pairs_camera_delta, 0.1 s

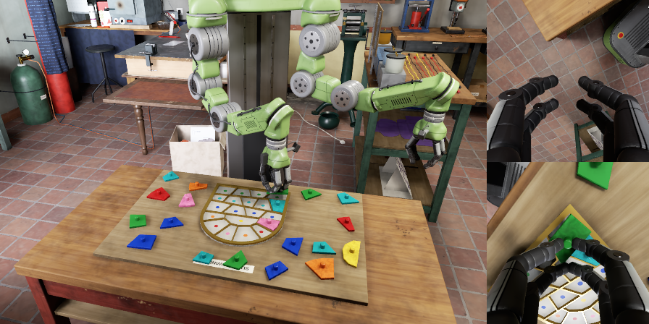R 100 82 1184, 1 87 49, 55 41 -73, 7, tips 18 -11 146, 18 12 146, -18 6 143, -18 -5 143. L 598 -4 1237, 1 87 49, -72 -34 61, 26, tips 18 21 147, 18 -21 147, -18 -21 147, -18 21 147. Base. Camera 716, -1 -87 -49

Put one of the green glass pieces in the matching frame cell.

R: position x=-4 y=+5 z=+7 rotation rx=+0.1 ry=+6.9 rz=+4.0 grip=-7 thumb thumb_x=+0 thumb_y=+14 thumb_z=-6 index index_x=+0 index_y=-20 index_z=-9 middle middle_x=+0 middle_y=-12 middle_z=-6 ring ring_x=+0 ring_y=+11 ring_z=-6 | L: position x=+0 y=+0 z=+0 grip=+1 thumb thumb_x=+0 thumb_y=+0 thumb_z=+1 index index_x=+0 index_y=+0 index_z=+0 middle middle_x=+0 middle_y=+0 middle_z=+0 ring ring_x=+0 ring_y=+1 ring_z=+0 | base forward=+0 left=+0 turn_left=+0.0
